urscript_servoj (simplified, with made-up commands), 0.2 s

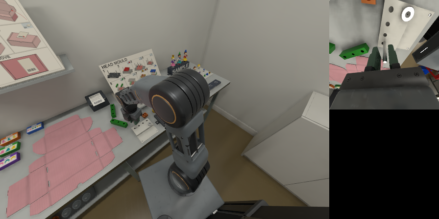R joints -18 10 118 0 52 72, 418 120 85, 0 0 -100, -81 -59 0, 22. Torso joints 367. Base. Head -27 49. Camera 9 131 611, 58 -30 -76, -45 -89 0
servoj([-0.3221, 0.1801, 2.0571, 0.0031, 0.9079, 1.2643])
rq_move(195)
set_torso([0.367])
set_base([0.000, 0.000, 0.0000])
set_head([-0.4682, 0.8580])

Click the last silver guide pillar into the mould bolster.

rq_move(255)
